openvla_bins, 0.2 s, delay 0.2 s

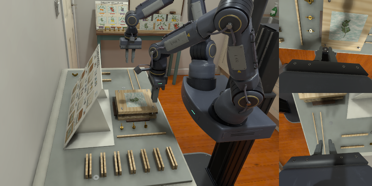R -54 -179 1210, -7 84 53, -98 4 -19, 20. L 66 22 988, -7 85 53, -17 -53 83, 19. Base. Camera 656, 7 -84 -53

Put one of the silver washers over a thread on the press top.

128 128 128 128 128 128 46 128 131 131 128 128 128 1 128 128 128
